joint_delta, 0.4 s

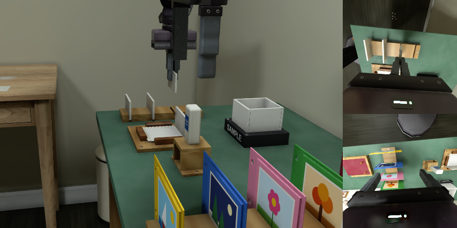R joints -36 130 42 120 -72 26 151, 418 -253 256, 0 0 -100, 0 100 0, 110. L joints 105 42 -122 87 -69 12 44, 531 268 114, -1 0 -100, 100 0 -1, 4. Torso joints 747. Base. Camera 253 -773 355, 24 92 -31, 97 -25 3

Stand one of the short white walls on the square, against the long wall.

R501499500501500500500500 L503497500519501496478496 B500500500
